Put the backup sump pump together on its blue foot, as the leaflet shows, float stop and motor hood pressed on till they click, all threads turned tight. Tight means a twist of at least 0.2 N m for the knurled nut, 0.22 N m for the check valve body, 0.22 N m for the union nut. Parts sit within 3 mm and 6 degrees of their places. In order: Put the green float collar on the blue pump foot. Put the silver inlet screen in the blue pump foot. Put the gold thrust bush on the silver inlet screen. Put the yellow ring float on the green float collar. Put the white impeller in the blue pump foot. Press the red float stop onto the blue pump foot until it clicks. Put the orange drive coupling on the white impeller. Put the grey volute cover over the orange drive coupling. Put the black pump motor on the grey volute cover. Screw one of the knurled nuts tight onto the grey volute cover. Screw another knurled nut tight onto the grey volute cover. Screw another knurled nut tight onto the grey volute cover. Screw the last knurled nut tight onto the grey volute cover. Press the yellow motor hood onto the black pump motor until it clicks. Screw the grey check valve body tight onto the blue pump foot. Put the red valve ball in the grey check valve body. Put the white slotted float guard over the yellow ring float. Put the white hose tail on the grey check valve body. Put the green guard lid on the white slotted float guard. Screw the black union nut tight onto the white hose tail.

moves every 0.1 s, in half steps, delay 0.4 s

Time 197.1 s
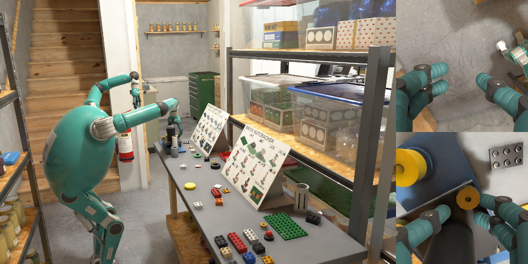C515 R457647768500600500599500487027t500478645i512524647m488520646e442584695 L383604820500600500489500401031t500525645i512477647m488477647e311568827

R504498542t500507499
R480502524t500508499
R464500503t500504499
R472498481t500501500
R489500470t500499500m500497499
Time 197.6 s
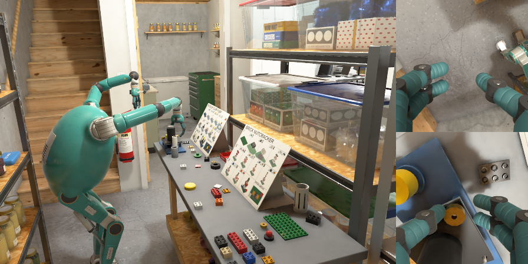C515 R462647774499600499599501487030t500473646i512521647m488521646e436587704 L382604820500600500489500401031t500525645i512477647m488477647e311567827

R507502479m500493498
R517500492500490500500m500493498
R511500499500468500500m500497499
R504500499500448500500m500499500e500498502
R500500498500440500500m500501500
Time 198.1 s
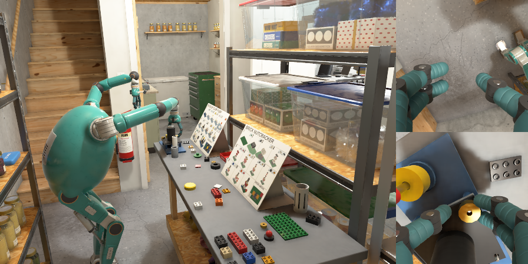C515 R457647772500600500599500486027t500479645i512522647m488524647e439586701 L383604820500600500489500401031t500525645i512477647m488477647e311567827

R500498500500448500500
R500500500500472500500
hold
hold
Rt500505500i500494499m500496500
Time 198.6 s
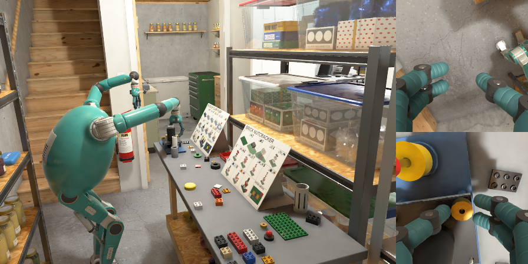C515 R459647772500600500597500525026t500478645i512521647m488520646e439586700 L383604820500600500489500401031t500525645i512477647m488477647e311568827

hold
Rt500505500i500494500
Rt500499500i500495500m500496501
R502500500i500501500m500496501
Ri500500499m500496500
Rm500494500
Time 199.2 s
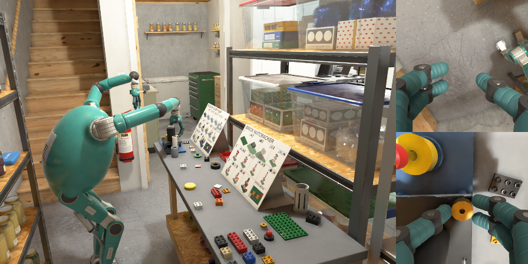C515 R459647772500600500595500532021t500480646i512518647m488519646e439586700 L383604820500600500489500401031t500525645i512477647m488477647e311568827

Rm500494500
Rt500504499i500498500m500497499
Rt500512496i500492498m500493497
Rt500517493i500488496m500489494
Rt500517493m500488494
R500500500500516500500t500518492i500487495m500486493
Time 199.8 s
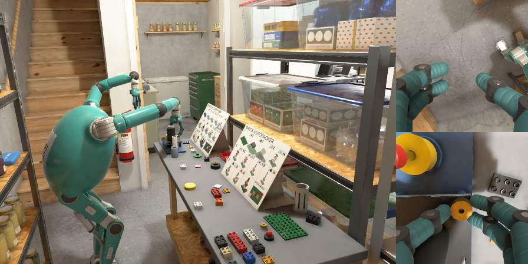C515 R459647772500600500595500532019t500479646i512517646m488513648e439586700 L383604820500600500489500401031t500525645i512477647m488477647e311568827

R500500500500558500500m500486494
R500498500500578500500t500520491i500485494m500484493e498490501
R500498502500550500500t500523490i500484493m500482492
Rt500525488i500482492m500480491
Ri500481492m500483492
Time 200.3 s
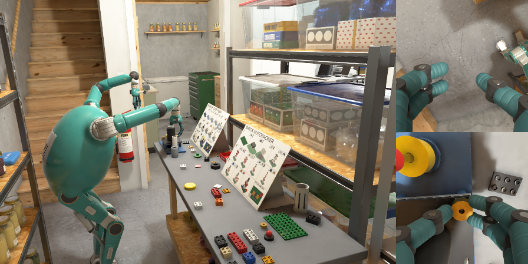C515 R459647772500600500598500522015t500482645i512515646m488513646e439587700 L383604820500600500489500401031t500525645i512477647m488477647e311568827

hold
R501498504500506500500m500485493
R501498504502518500500
R503498505502524500500
R503498505500516500500
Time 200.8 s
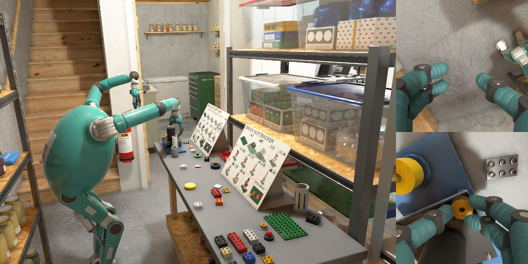C515 R459647771500600499600500491013t500482645i512515646m488509645e439585700 L383604820500600500489500401031t500525645i512477647m488477647e311568827

hold
hold
R503498505502516499500
R503498505502528499500
R503498505502520500500
